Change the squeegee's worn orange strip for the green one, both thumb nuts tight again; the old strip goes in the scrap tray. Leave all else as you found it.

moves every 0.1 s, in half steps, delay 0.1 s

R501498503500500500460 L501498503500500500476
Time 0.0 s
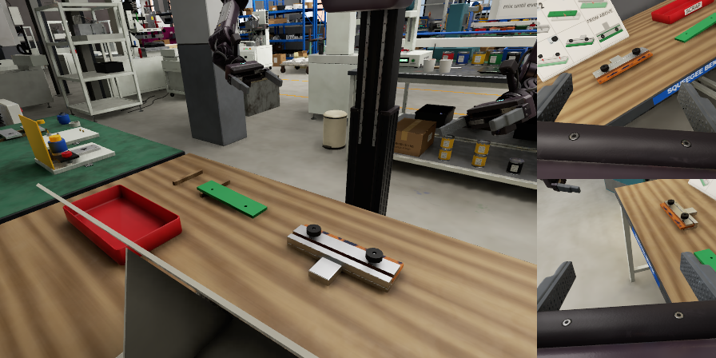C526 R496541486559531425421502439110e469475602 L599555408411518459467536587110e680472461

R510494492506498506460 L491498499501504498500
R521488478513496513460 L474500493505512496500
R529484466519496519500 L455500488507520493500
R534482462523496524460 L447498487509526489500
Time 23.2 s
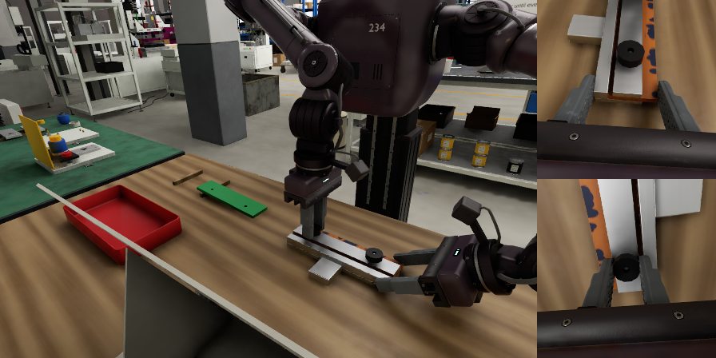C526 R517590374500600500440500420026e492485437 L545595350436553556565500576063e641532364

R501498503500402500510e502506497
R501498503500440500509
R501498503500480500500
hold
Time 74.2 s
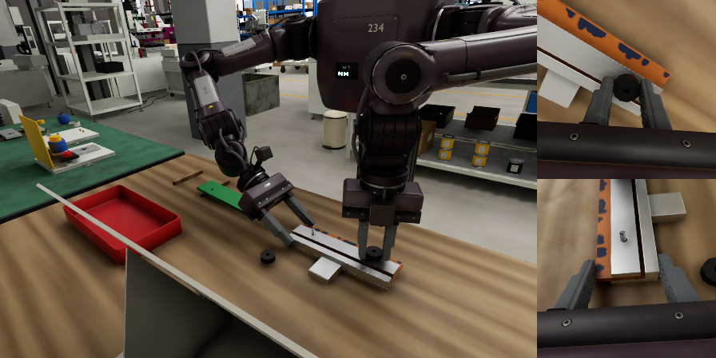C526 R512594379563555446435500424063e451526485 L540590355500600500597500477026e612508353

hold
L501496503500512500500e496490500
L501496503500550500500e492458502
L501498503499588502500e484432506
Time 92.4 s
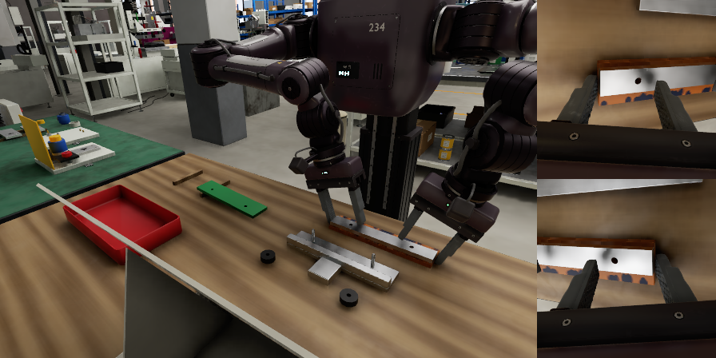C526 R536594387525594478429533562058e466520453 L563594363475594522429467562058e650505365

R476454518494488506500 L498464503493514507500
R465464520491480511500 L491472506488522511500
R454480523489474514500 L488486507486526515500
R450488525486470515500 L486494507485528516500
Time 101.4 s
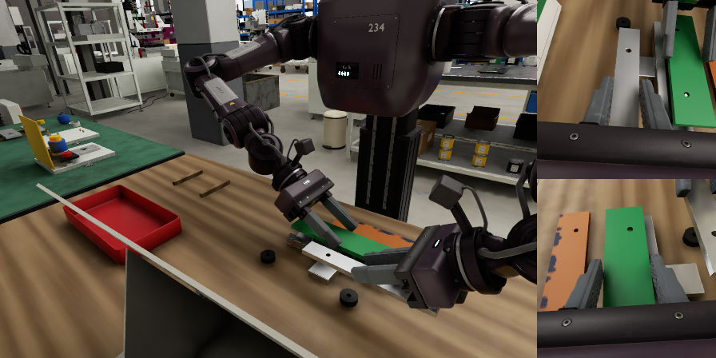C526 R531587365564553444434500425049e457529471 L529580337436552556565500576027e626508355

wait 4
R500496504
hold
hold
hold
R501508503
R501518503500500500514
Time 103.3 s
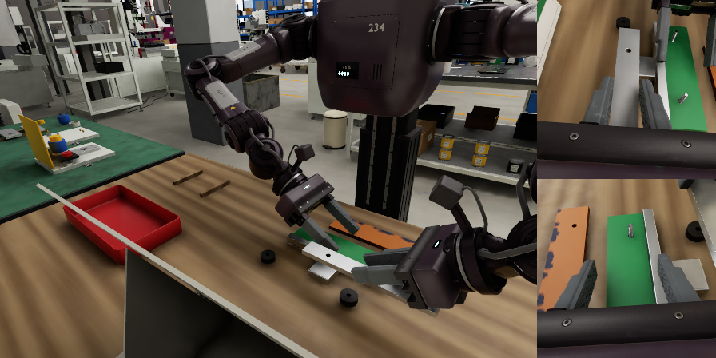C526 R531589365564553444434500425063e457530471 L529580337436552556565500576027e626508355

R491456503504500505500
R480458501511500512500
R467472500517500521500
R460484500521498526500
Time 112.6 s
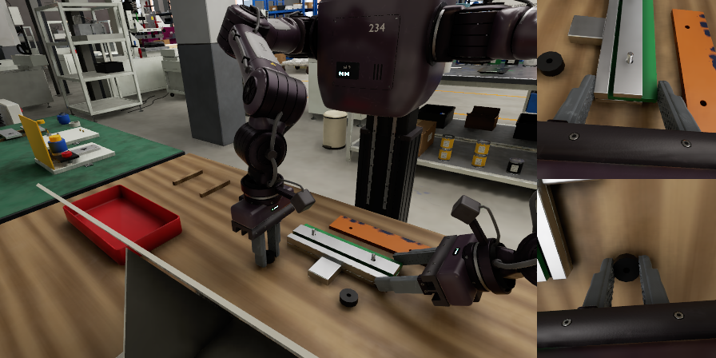C526 R495597364500600500435500424025e487503435 L544594350436553556565500576063e640512360

R502454504500498500500
R511448509500488500500
R521452516500478500500
R527466517500470500500
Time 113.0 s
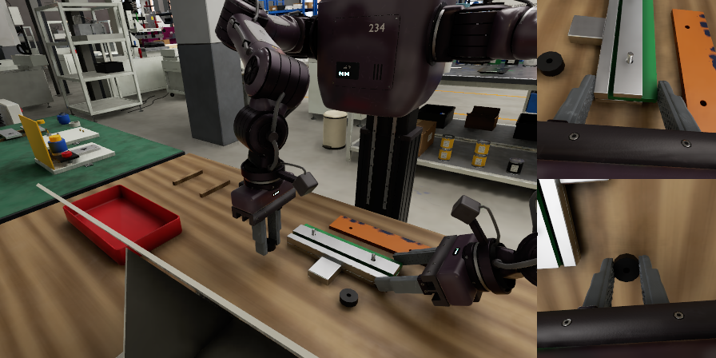C526 R496589364500600500438500422025e487498436 L544594350436553556565500576063e640512360

R530478517500468500500
R531484518500468500500
R530486520500466500500
R529486518501466498500
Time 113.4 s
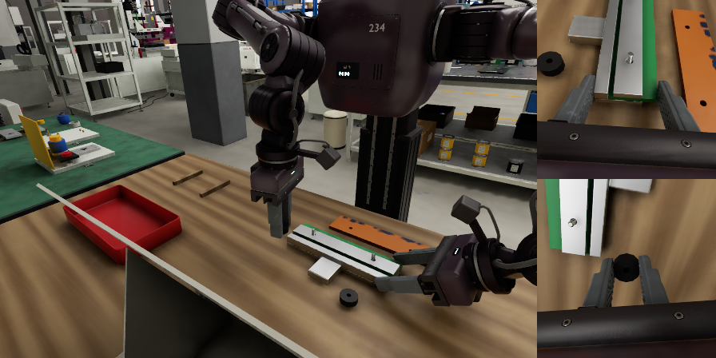C526 R502584367500600500455500411025e486493438 L544594350436553556565500576063e640512360

R530486517501468498500
R531486518500466500500
R530486520500466500500
R529486518500468500500
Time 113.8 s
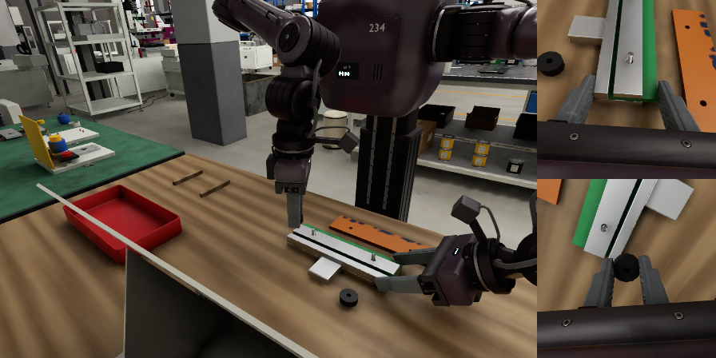C526 R509580371500600500484500401025e486489439 L544594350436553556565500576063e640512360

R528488516500468500500
R526488515500470500500
R522490514500476500500
R512494510
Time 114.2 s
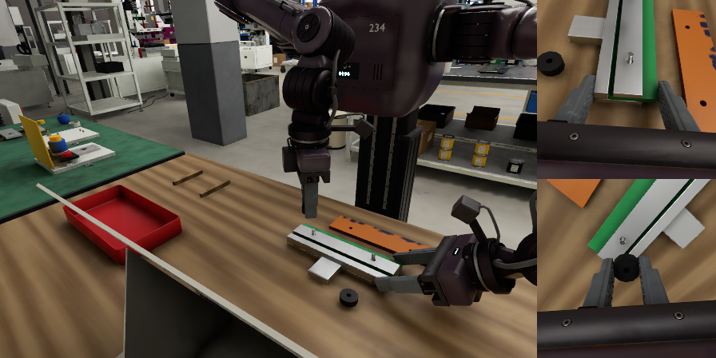C526 R516578374500600500508500400025e487485440 L544594350436553556565500576063e640512360

hold
hold
hold
R499498502500498500500
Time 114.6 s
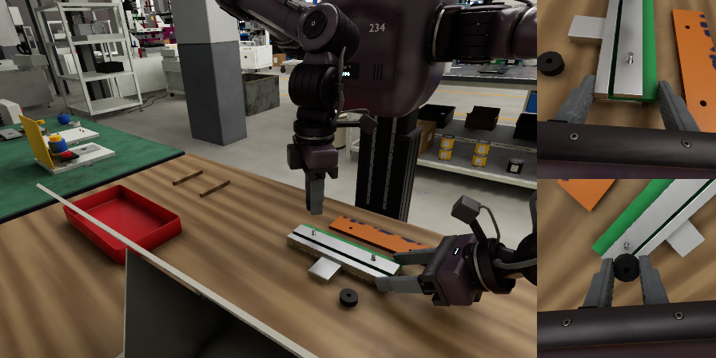C526 R517577375500600500513500401025e488484440 L544594350436553556565500576063e640512360

hold
hold
R500520504
R500540504
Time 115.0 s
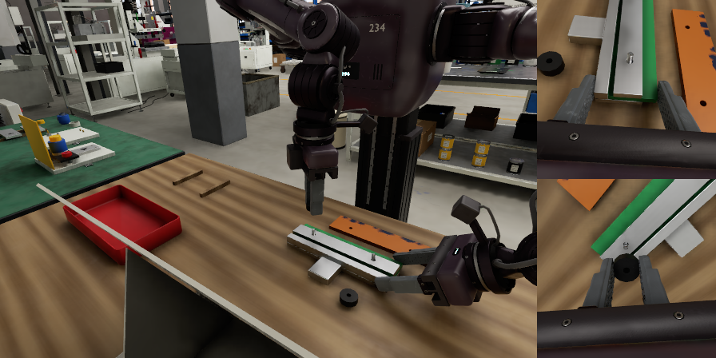C526 R517578374500600500514500401025e488484440 L544594350436553556565500576063e640512360

R500544504
R500536504
R501526503
R501516503
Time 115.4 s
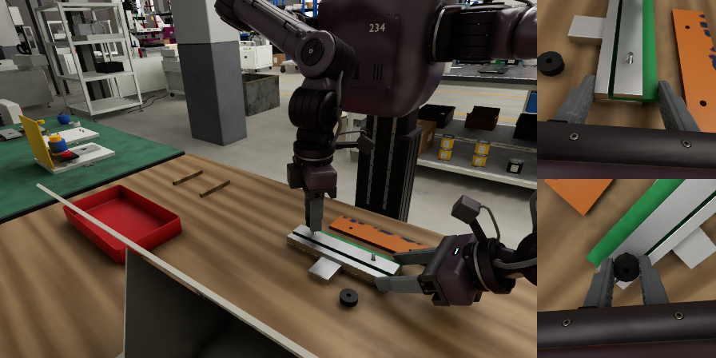C526 R517587375500600501514501401025e488489438 L544594350436553556565500576063e640512360

R500512504
R500510504
R501506503
hold
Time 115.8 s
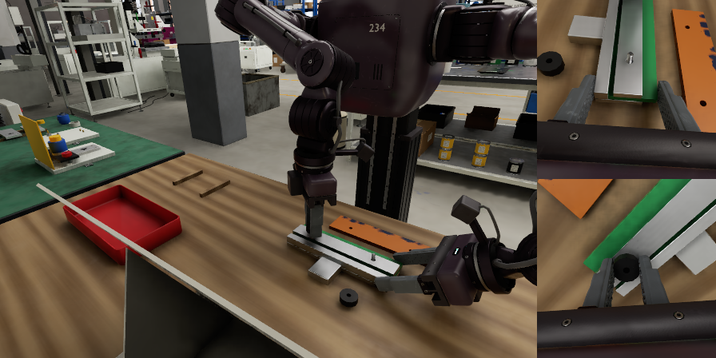C526 R517590375500600500514500401025e488491437 L544594350436553556565500576063e640512360

hold
R499500502500544500500
R499500502500588500500
R499500502500602500500
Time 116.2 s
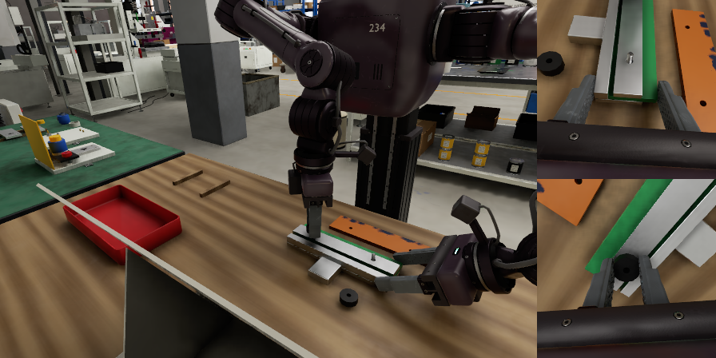C526 R517590375500600500491500400025e487492437 L544594350436553555565500576063e640512360

R499500502500604500500e497518498
R500500504500604500500e498510499
R500500504500604500500e505504496
R500500504500604500500e505504496
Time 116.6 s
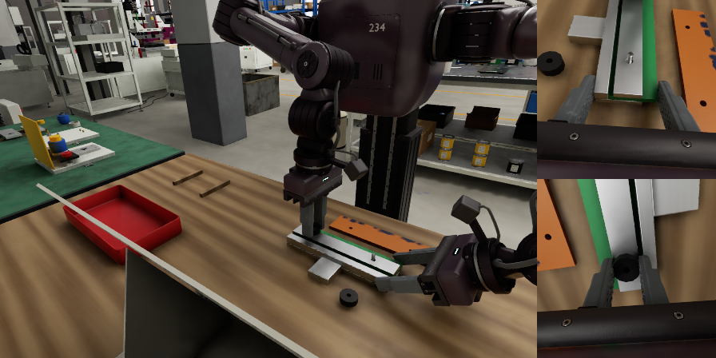C526 R517590375500600500423500437025e485496437 L544594350435553555565500576063e640512360

R500500504500604500500e505504496
R500500504500604500500e505502496
R500500504500602500500e505504496
R500500504500602500500e505504496
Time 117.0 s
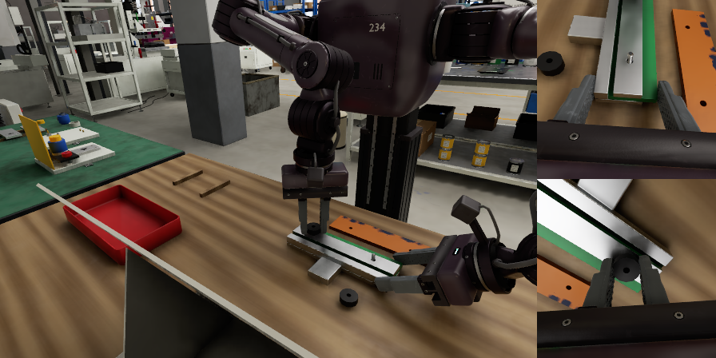C526 R517590375500600500401500511025e485496437 L544594350435553555565500576063e640512360

R500500504500604500500e505506496
R498500503500604500500e505504496
R498500503500604500500e509502494
R498500503500602500500e506506494
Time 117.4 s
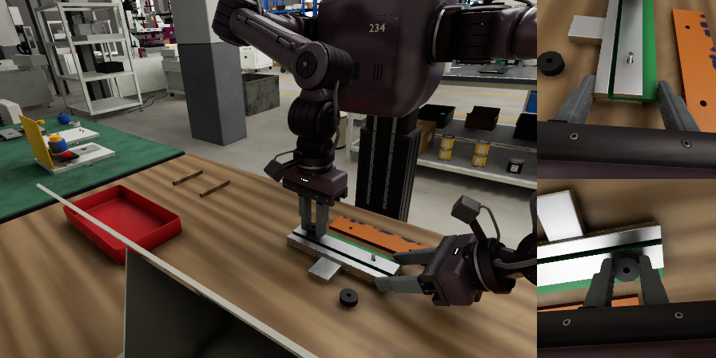C526 R517590375500600500438500579025e485496438 L544594350435553555565500576063e640512360

R500500504500602500500e506506494
R500500504500604500500e508498495
R500500504500604500500e508500495
R500500504500602500500e508500495
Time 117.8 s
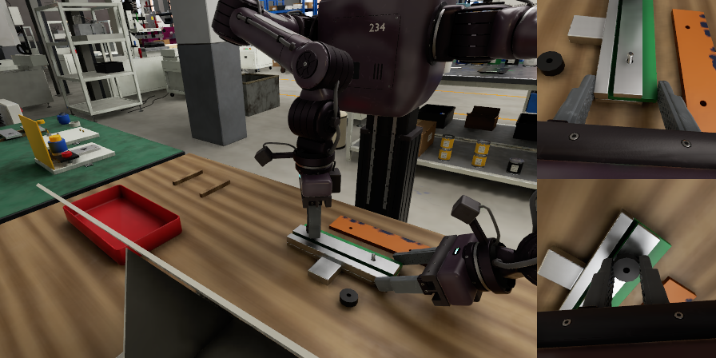C526 R517590375500600500512500599025e485496438 L544594350435553555565500576063e640512360

R500500504500602500500e506508494
R500500504500602500500e506506494
R500500504500604500500e509502494
R500500504500604500500e505506496
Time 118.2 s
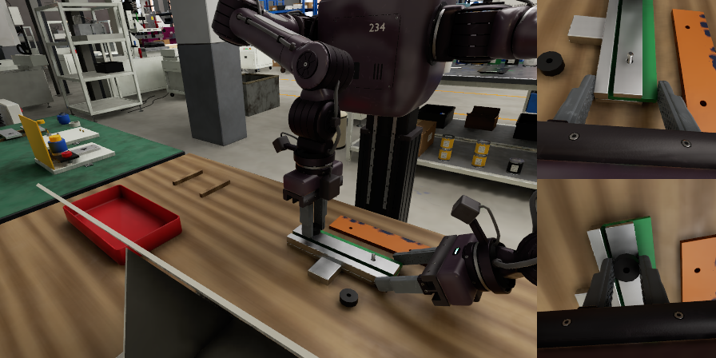C526 R517590375500600500579500561025e485496438 L544594350436553555565500576063e640512360

R500500504500604500500e505506496
R500500504500602500500e506508494
R500500504500602500500
R500500504500604500500
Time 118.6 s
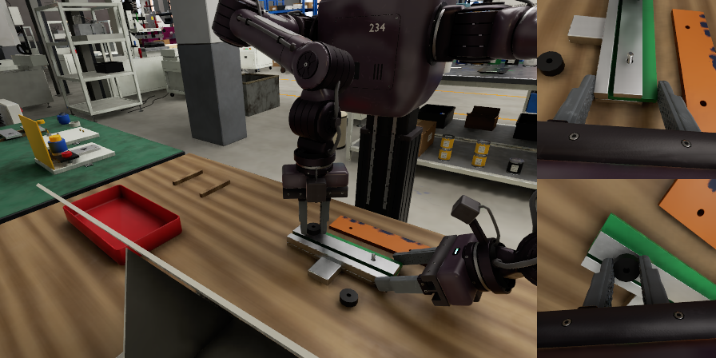C526 R517590375500600500599500487025e485497438 L544594350436553555565500576063e640512360

R500500504500596500510
R499500502500560500500
hold
hold
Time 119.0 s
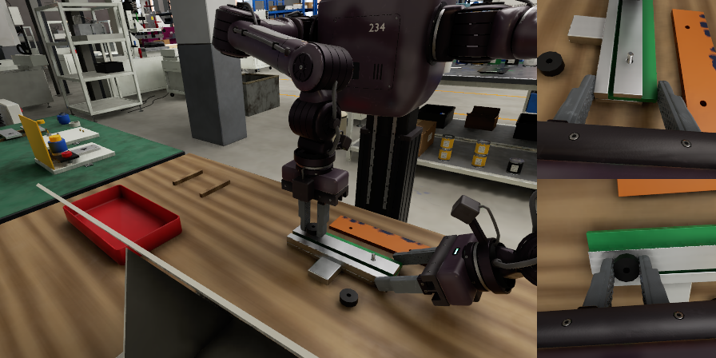C526 R517590375500600500577500436029e483502437 L544594350436553556565500576063e640512360

R501498503
hold
R501498503498492499500e503492499
R501498503500454500500e509484497
R500498504500414500500
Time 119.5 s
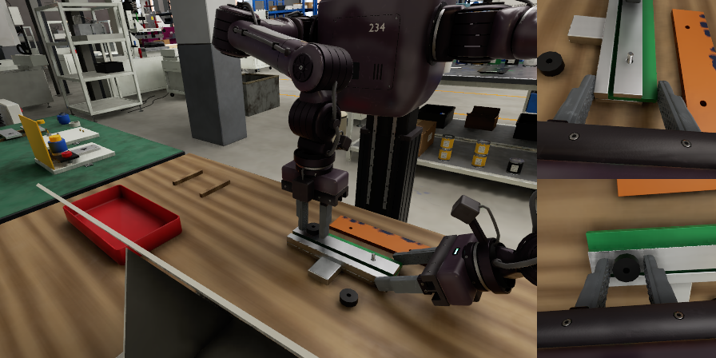C526 R517590375500600500578500438035e483502438 L544594350436553556565500576063e640512360

R501498503500396500500
R501498503500392500500e518472495
R501498503500392500500
R498498503500392500500
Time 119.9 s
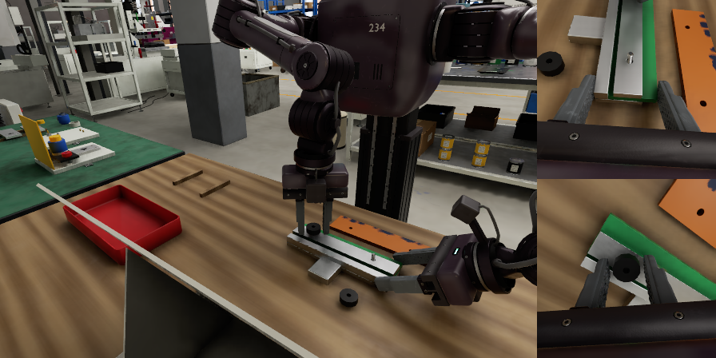C526 R517590375500600500600500506035e485496437 L544594350436553556565500576063e640512360

R500500504500392500500e518470498
R501498503500392500500
R501498503500392500500
R501498503500392500500
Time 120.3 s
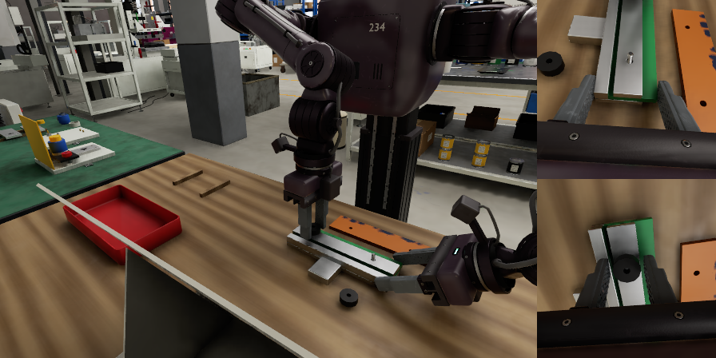C526 R517590375500600500563500578035e489489437 L544594350436553556565500576063e640512360

R501498503500394500500
R500498504500394500500e507494500
R500498504500392500500e503502499
R499500502500392500500e504502498
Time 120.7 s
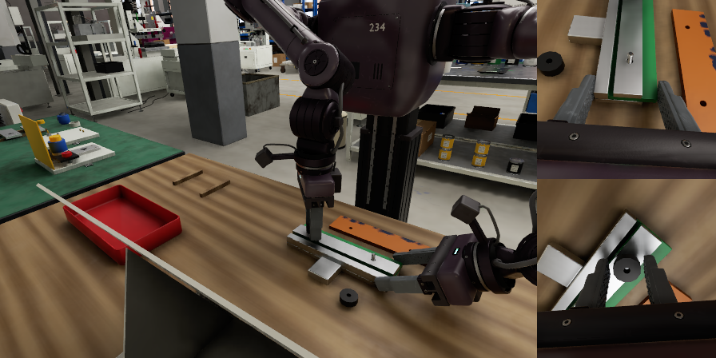C526 R517590375499600500485500599035e491485437 L544594350436553556565500576063e640512360

R499498502500392500500e505502496
R501498503500392500500e504502498
R501500503500394500500e501506498
R500500504500394500500e502504497
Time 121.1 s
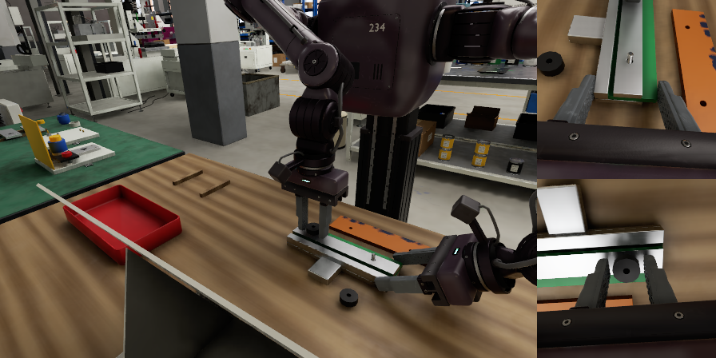C526 R517590375499600500417499556035e492485437 L544594350436553556565500576063e640512360

R500498504500392500500e504500498
R501498503500392500500e504502498
R501498503501392498500e504504498
R499498502501392498500e501506498
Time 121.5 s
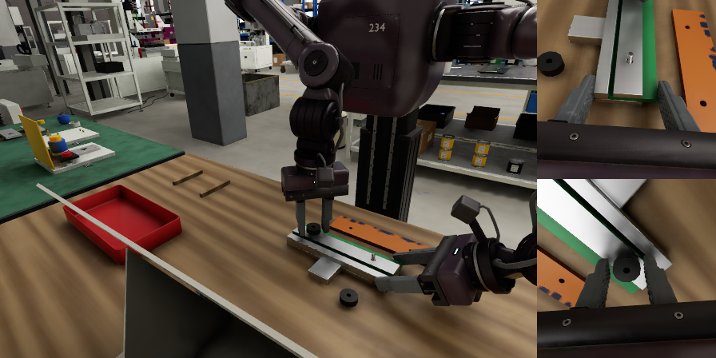C526 R517590375499600500403499477035e492485437 L544594350436553556565500576063e640512360

R499498502500392500500e501504498
R500498504500394500500e504500498
R500498504500392500500e504502498
R501500503500392500477e501506498
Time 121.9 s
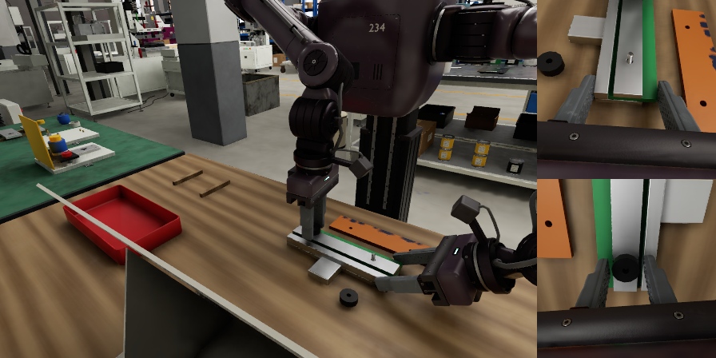C526 R517590375500600500451500413035e492484437 L544594350436553556565500576063e640512360

R501500503500394500500
R501498503500400500500
R501496503500438500500
R499498502498480499500
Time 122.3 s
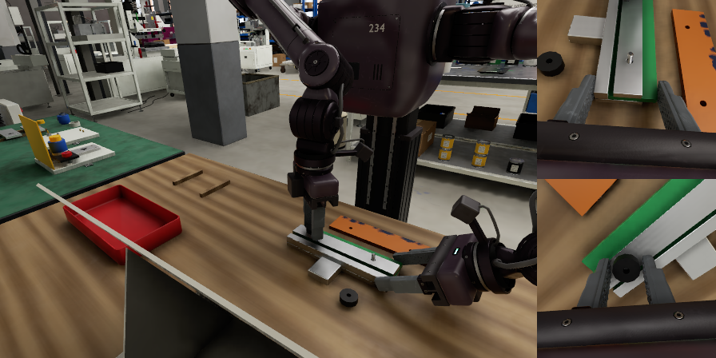C526 R517590375499600500530500405027e494482437 L544594350436553556565500576063e640512360

hold
R499498502500500500500
hold
hold
